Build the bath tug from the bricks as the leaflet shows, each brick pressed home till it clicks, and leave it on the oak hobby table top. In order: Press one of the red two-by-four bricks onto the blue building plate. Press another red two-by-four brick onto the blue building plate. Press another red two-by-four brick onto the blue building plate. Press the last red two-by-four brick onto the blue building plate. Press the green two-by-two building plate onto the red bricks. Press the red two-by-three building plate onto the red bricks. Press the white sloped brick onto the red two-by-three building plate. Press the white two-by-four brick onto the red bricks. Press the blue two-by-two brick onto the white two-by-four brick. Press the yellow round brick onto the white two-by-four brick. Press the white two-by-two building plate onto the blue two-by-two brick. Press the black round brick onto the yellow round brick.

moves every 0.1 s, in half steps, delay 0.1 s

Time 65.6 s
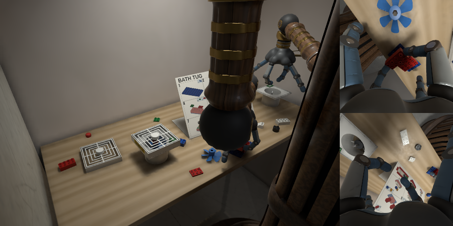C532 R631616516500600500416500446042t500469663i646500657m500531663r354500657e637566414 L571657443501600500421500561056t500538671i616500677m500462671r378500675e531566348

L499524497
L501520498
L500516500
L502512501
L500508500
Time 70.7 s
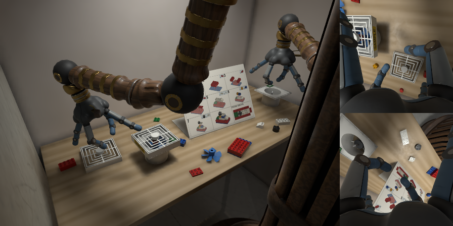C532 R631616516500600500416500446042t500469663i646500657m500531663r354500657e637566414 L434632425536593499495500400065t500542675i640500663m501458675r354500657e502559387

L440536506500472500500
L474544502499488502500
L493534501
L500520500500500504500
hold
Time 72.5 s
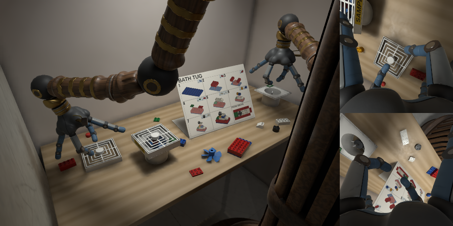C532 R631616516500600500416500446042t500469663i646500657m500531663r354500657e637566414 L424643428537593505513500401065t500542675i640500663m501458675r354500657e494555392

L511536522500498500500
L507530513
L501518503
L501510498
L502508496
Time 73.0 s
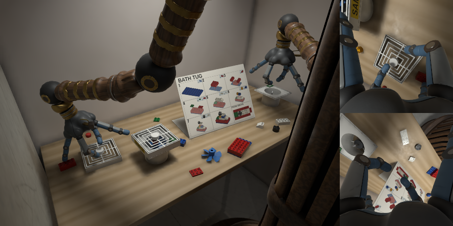C532 R631616516500600500416500446042t500469663i646500657m500531663r354500657e637566414 L425650432537593505514500401065t500542675i640500663m501458675r354500657e492554394

hold
hold
L503502495
L503502486r500500501
L507500470
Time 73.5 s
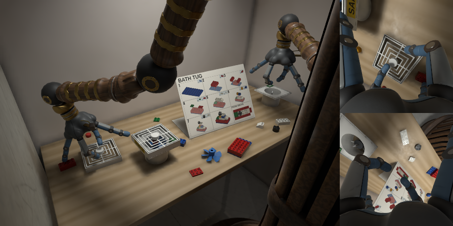C532 R631616516500600500416500446042t500469663i646500657m500531663r354500657e637566414 L425651432536593505514500401065t500542675i640500663m501458675r354499657e494555393

L513500455r502501502
L522500446
L527500446r503501502
L532502449r503501502
L536502454r503501503
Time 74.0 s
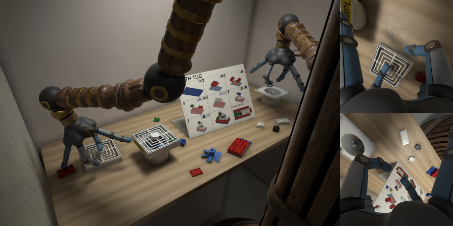C532 R631616516500600500416500446042t500469663i646500657m500531663r354500657e637566414 L429651420536593505514500401065t500542675i640500663m501458675r356499659e502560384

L543502457r504502503
L549502463r496502496
L550504470r495501495
L549504476r493501493
L536502483
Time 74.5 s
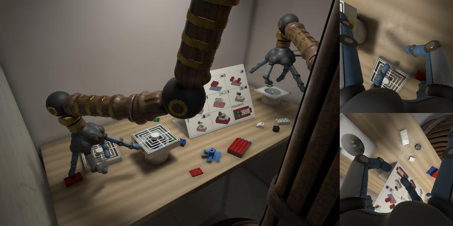C532 R631616516500600500416500446042t500469663i646500657m500531663r354500657e637566414 L441651411535594505514500401065t500542675i640500663m501458675r357501660e513564372

L521502491r495500495
L509498496r496500495
L506496497r501500500
L504492497r501500500
L504486497r501500499
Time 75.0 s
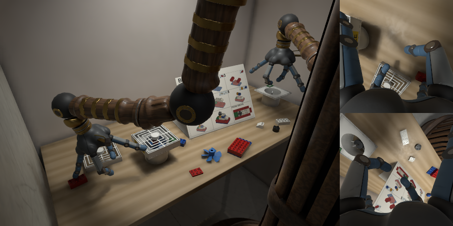C532 R631616516500600500416500446042t500469663i646500657m500531663r354500657e637566414 L445650409536593505514500401065t500542675i640500663m501458675r357501660e515565370

L501480498r493500491
L498478499501502498500r494499494
L495484497499508502500r498499499
L485492494499516506500r501500502
L462496491501540514500r501500501
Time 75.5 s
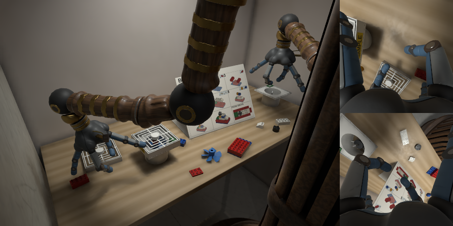C532 R631616516500600500416500446042t500469663i646500657m500531663r354500657e637566414 L444646409536593503510500400065t500542675i640500663m501458675r354500657e515565371

L440498486502564522500
L425498483505578528500
L418498479509584530500
L418498474514584528500r499500500
L423502475516578525500
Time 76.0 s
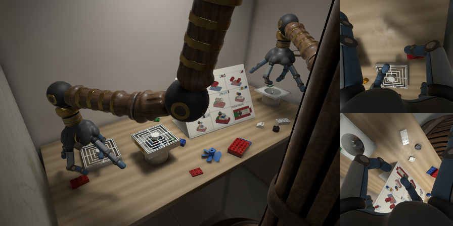C532 R631616516500600500416500446042t500469663i646500657m500531663r354500657e637566414 L424646404513599493446501416065t500542675i640500663m501458675r354500657e512564372

L444514481513558518500
L465526488509534512500
L485526494505516507500
L496518498
L503508499
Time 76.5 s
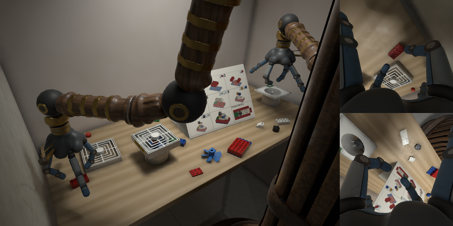C532 R631616516500600500416500446042t500469663i646500657m500531663r354500657e637566414 L412651401501600500418501442065t500542675i640500663m501458675r354500657e511564372

hold
hold
hold
hold
L503504499
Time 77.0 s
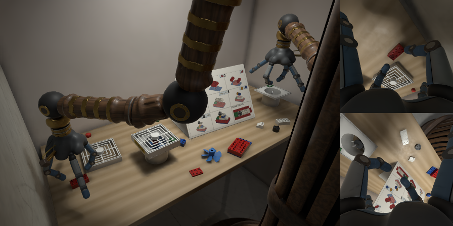C532 R631616516500600500416500446042t500469663i646500657m500531663r354500657e637566414 L412652401500600500418500442065t500542675i640500663m501458675r354500657e511564371

L504510500
L505524498500498500500
L507536499
L505542498500498500500
L503540499
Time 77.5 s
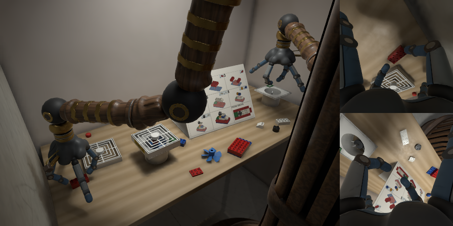C532 R631616516500600500416500446042t500469663i646500657m500531663r354500657e637566414 L414660401500600500419500441065t500542675i640500663m501458675r354500657e510564372

L503528499
L502512501
L501502498
hold
hold
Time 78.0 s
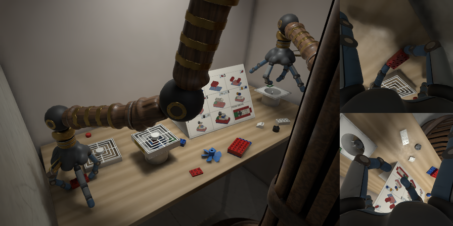C532 R631616516500600500416500446042t500469663i646500657m500531663r354500657e637566414 L414664401500600500419500441065t500542675i640500663m501458675r354500657e509564373

Lt500498497m499502497
Lt500494492m499508489
Lt500490490m500506494
Lt500487495i504500497m500513497r502500502
Lt500483496i501500500m500527491r506500505
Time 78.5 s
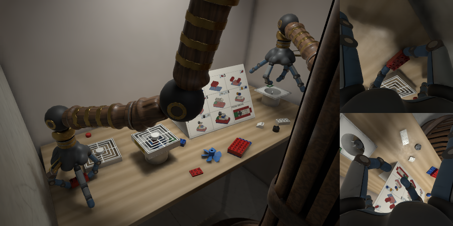C532 R631616516500600500416500446042t500469663i646500657m500531663r354500657e637566414 L414664401500600500419500441059t500537668i641500662m500459671r354500658e509564373

Lt500479492i496500503m500540479r508500507
Lt500478488i492500506m500539477r508500506
Lt500474483i492500506m500536476r508500506
Li496500503r508500506
Li499500501r508500505
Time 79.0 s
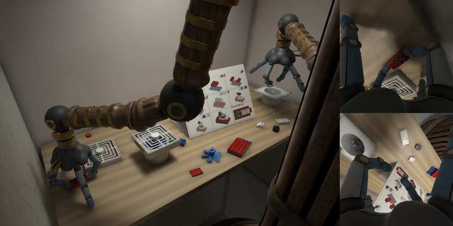C532 R631616516500600500416500446042t500469663i646500657m500531663r354500657e637566414 L414664401500600500419500441056t500538671i630500671m500462672r366500667e509564373

Lt500475484r508500505
hold
Li499500500r507500504
hold
L502490501i498500501r505500503
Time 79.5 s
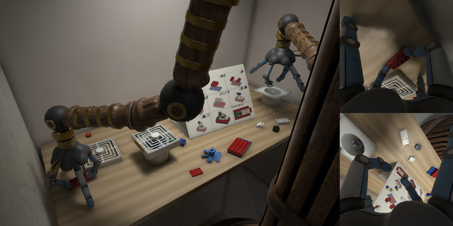C532 R631616516500600500416500446042t500469663i646500657m500531663r354500657e637566414 L414664401500600500419500441056t500538671i628500671m500462671r377500674e509564373

L504478500i494500503r504500502
L518452505500504500500
L537426511500508500500i495500503r501500500
L570410522500514500500i495500503r501500500
L599406531501520498500r502500500
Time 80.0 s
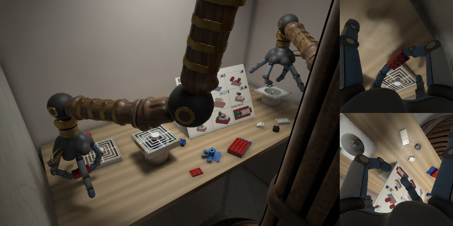C532 R631616516500600500416500446042t500469663i646500657m500531663r354500657e637566414 L422649404499600500416499446056t500538671i622500675m500462671r381500676e518566365

L614406536501524498500i498500501r503500501
L618410538499526497500
L619432541499526497500
L619456541500526496500e530496444
L618480538500526496500
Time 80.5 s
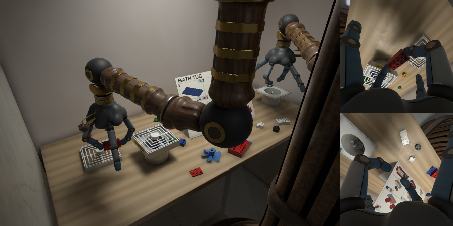C532 R631616516500600500416500446042t500469663i646500657m500531663r354500657e637566414 L453628415499600500406499467056t500538671i619500676m500462671r384500677e533566347

L618494538502526496500
L618500538501524498500
L618500538499526497500
L618502538499526497500
L617502540501524498500
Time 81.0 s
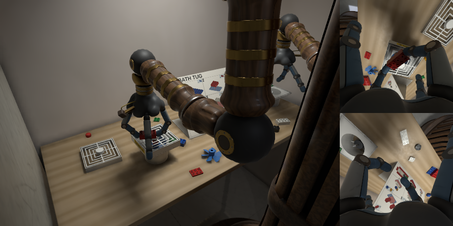C532 R631616516500600500416500446042t500469663i646500657m500531663r354500657e637566414 L489628427499600499400499493056t500538671i619500676m500462671r384500677e537564336

L617500540502524496500
L618500538502526496500
L616500537501526498500
L615500539501526498500
L615498539501524498500
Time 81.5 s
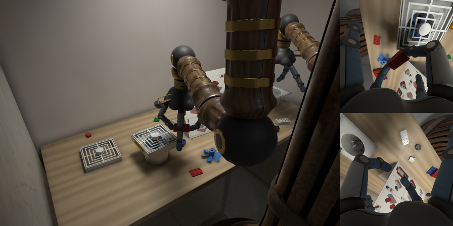C532 R631616516500600500416500446042t500469663i646500657m500531663r354500657e637566414 L518628438499600500401499515056t500538671i619500676m500462671r384500677e536564335

L615500539501524498500
L615500539501526498500
L614504536501526498500
L614516536501524498500
L615532539501524498500
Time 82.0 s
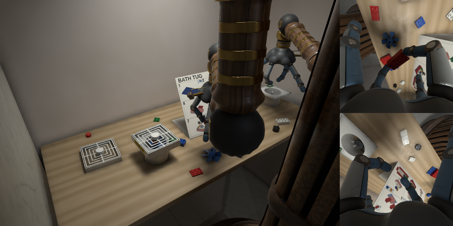C532 R631616516500600500416500446042t500469663i646500657m500531663r354500657e637566414 L550630449499600500408499538056t500538671i619500676m500462671r384500677e534566346

L615550539499526497500
L613564538499526497500
L609570538502524496500
L597568534504520497500
L569564523502514496500
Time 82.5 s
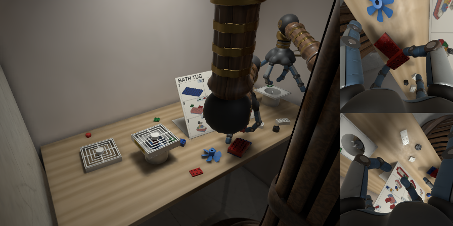C532 R631616516500600500416500446042t500469663i646500657m500531663r354500657e637566414 L580647460498600499419499558056t500538671i619500676m500462671r384500677e535566367

L539558512502508496500
L516540504502504496500
L503520499
L496506498
hold
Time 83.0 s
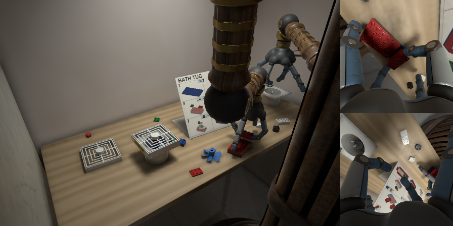C532 R631616516500600500416500446042t500469663i646500657m500531663r354500657e637566414 L586656461500600499421500562056t500538671i619500676m500462671r384500677e536566373

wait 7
L499500497
hold
hold
hold
L497504496
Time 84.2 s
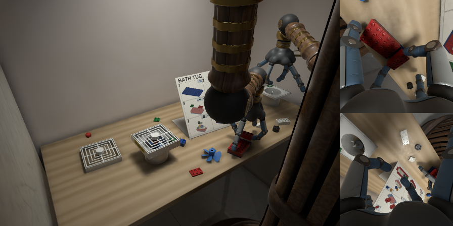C532 R631616516500600500416500446042t500469663i646500657m500531663r354500657e637566414 L586656461500600500421500562056t500538671i619500676m500462671r384500677e536566372

L496510495500498500500
L497516496
L499518497
L497516496
L498512495
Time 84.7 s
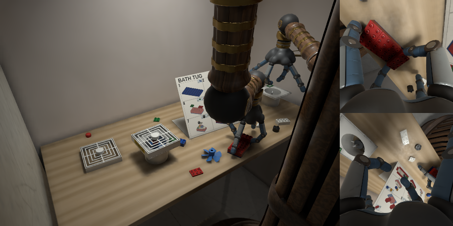C532 R631616516500600500416500446042t500469663i646500657m500531663r354500657e637566414 L585661461500600499421500561056t500538671i619500676m500462671r384500677e536566373

L498508495
L497506496
L499502497
L502500496
L499500497
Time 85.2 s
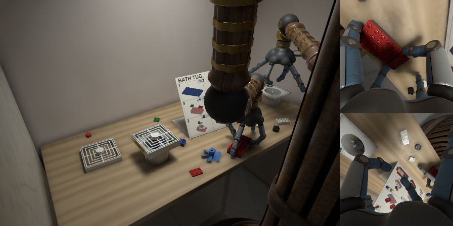C532 R631616516500600500416500446042t500469663i646500657m500531663r354500657e637566414 L585662461500600500421500561056t500538671i619500676m500462671r384500677e536566373

L496502500
L497504501
L501506498
L501512498
L501520498i499500500m501536478
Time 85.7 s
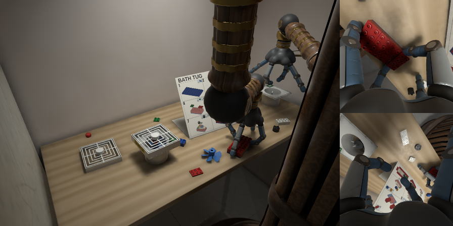C532 R631616516500600500416500446042t500469663i646500657m500531663r354500657e637566414 L585663461500600500421500561056t500537670i620500676m500462670r384500677e536565373

L501524498
L501524498m500535480
Li497500501m499536479
L502520496
Lt500477487i495500502
hold
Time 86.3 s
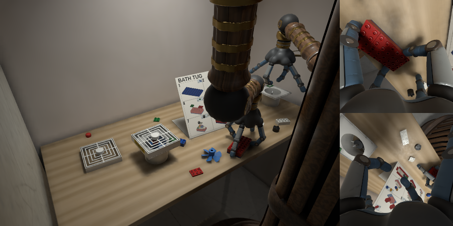C532 R631616516500600500416500446042t500469663i646500657m500531663r354500657e637566414 L585665461500600500420500560056t500537669i619500675m501461668r384500677e536565374

L502516496t500482491i497500501m499528487
L502504496t500494498i499500500m500511497
L502494496t500500501i501500500m500500501
L501492498i501500500m500499502
Lt500500502m500499503
L499494497t500500502m500499504
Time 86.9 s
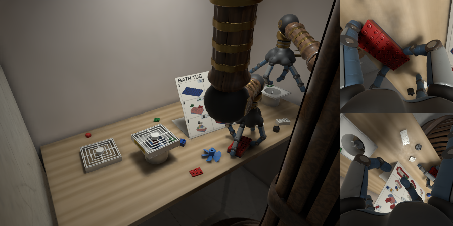C532 R631616516500600500416500446042t500469663i646500657m500531663r354500657e637566414 L585663461500600500421500561061t500539671i620500675m501458672r384500677e536566373

L500492496t500502505m500497506
L500486496t500504505m500497505
L499474497t500499499i526500482m499504496r470500481
L497446501t500491489m499511486
L496416503500502500500t500490487m499511487r478500484
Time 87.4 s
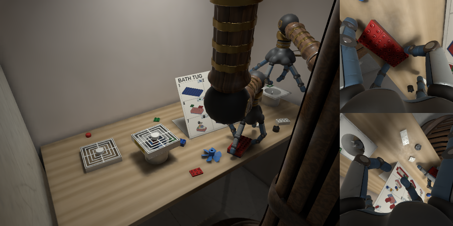C532 R631616516500600500416500446042t500469663i646500657m500531663r354500657e637566414 L585656461500600500421500561056t500538671i639500663m500462670r361500664e536566371

L492400511500506500500t500491492i506500495m500505498r494500494
L486396522499508502500t500492496i497500503m500515493r501500501
L476400537499514502500t500504503i501500499m500502498r497500497
L469406549499520502500t500505500m500499498
L462416562499526502500t500502499m500496500
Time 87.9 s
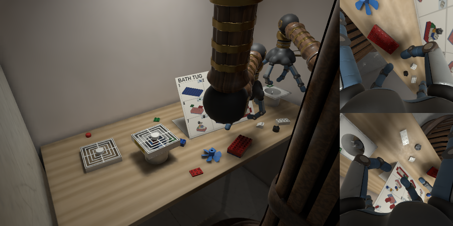C532 R631616516500600500416500446042t500469663i646500657m500531663r354500657e637566414 L580629469500600501428499570042t500533665i645500658m500471663r358500661e535565375

L456424569498532504500m500498500r497500497
L456430569498538504500
L459434569500542504500r497500497
L461434565502548505500r497500497
L462430559502550505500r497500497
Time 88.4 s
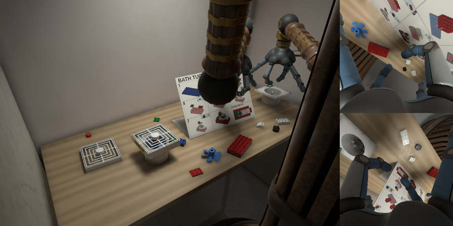C532 R631616516500600500416500446042t500469663i646500657m500531663r354500657e637566414 L568610489496600501460498592042t500531663i646500657m500470662r360500663e533561393

L456430553502550508500r497500497
L448432551502546508500r497500497
L432440550503534506500
L416448550504520505500r495500496
L402460547503506506500
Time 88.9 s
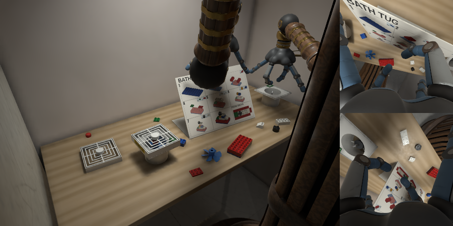C532 R631616516500600500416500446042t500469663i646500657m500531663r354500657e637566414 L552593504491599506496494600042t500531663i646500657m500470663r363500665e527556406

L394470541503496506500r494500495
L387476533502488505500r495500496
L385482524502482505500r496500496
L384488517499480506500r497500497
L384494506499476506500
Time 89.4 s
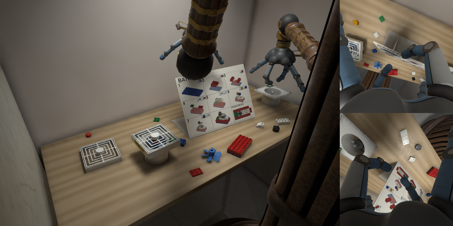C532 R631616516500600500416500446042t500469663i646500657m500531663r354500657e637566414 L520587513486599505485493599042t500531663i646500657m500470663r355500659e518552412

L385502495498472508500
L389510483496468507500
L397520472495464509500
L407530462494460511500
L418540454493458510500
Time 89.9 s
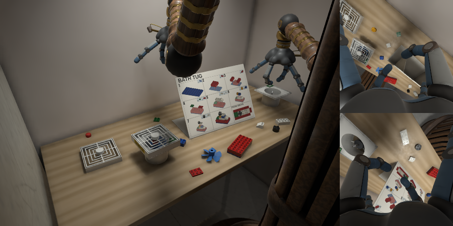C532 R631616516500600500416500446042t500469663i646500657m500531663r354500657e637566414 L490592508479598495455495589042t500531663i646500657m500470663r354500658e511551412

L425546449492456507500e496504491
L434554444492456507500
L442560444491456509500
L450566446490458506500
L455574449491460504500
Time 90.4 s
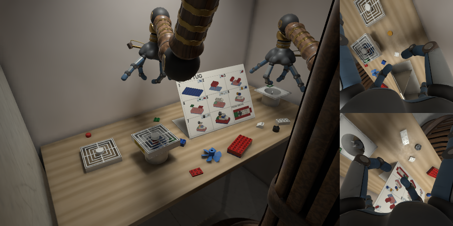C532 R631616516500600500416500446042t500469663i646500657m500531663r354500657e637566414 L473607494480595477422498562042t500531663i646500657m500470663r354500658e509553408

L462584452491466504500
L470590459494470503500
L479596468496476503500
L484598475497484501500
L491592484499490502500
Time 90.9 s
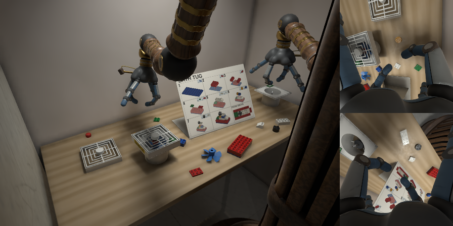C532 R631616516500600500416500446042t500469663i646500657m500531663r354500657e637566414 L465634483486593465408500540042t500531663i646500657m500470663r354500658e507552409

L496576491
L500548496
L500520500
L500504500
hold
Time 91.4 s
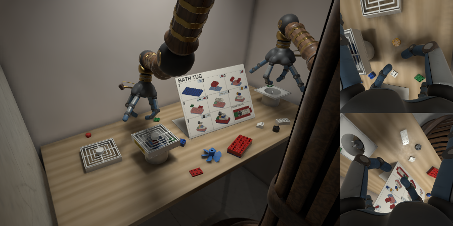C532 R631616516500600500416500446042t500469663i646500657m500531663r354500657e638566414 L464646483485593465407500538042t500531663i646500657m500470663r354500658e506550412

hold
hold
hold
L507504495
L514514491
L515528490
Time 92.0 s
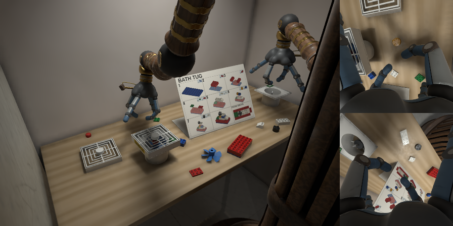C532 R631616516500600500416500446042t500469663i646500657m500531663r354500657e637566414 L466647482485593466407499538042t500531663i646500657m500470663r354500658e507551411

L512538490501498498500
L508530493
L502518496500500500500
L499510497
L499508497
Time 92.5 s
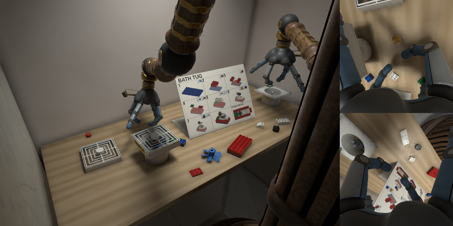C532 R631616516500600500416500446042t500469663i646500657m500531663r354500657e637566414 L468654481486593466407500537042t500531663i646500657m500470663r354500657e507550413

hold
hold
L498504495496502500500
L491502491496504500500
L478502481496512503500
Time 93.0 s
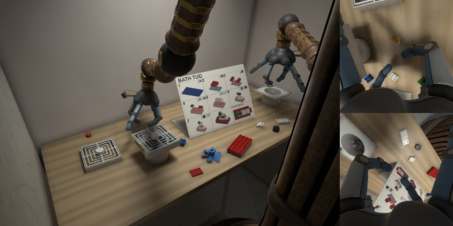C532 R631616516500600500416500446042t500469663i646500657m500531663r354500657e637566414 L467655481487594467408501539042t500531663i646500657m500470663r353500656e506550412

L466500475496518503500
L455500469496522503500r503500503
L450502466496526503500r504500504
L451502469497526501500
L460500474497522501500
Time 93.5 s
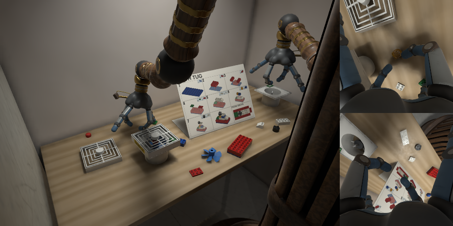C532 R631616516500600500416500446042t500469663i646500657m500531663r354500657e637566414 L455655474480593471418501557042t500531663i646500657m500470663r351500655e505554403

L474500481498514504500r503500502
L486500488498506504500
L495498493496502503500r504500503
L498494495r505500505
L499490497r505500505
